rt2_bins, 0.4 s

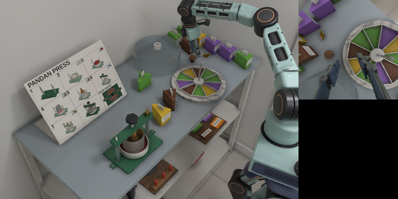R 518 -403 995, -15 -25 -95, -70 71 -8, 50. Base. Camera 125 907 1941, 32 -65 -69, -89 -45 0

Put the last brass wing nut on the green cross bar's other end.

0 126 54 103 121 148 160 163 128 128 128
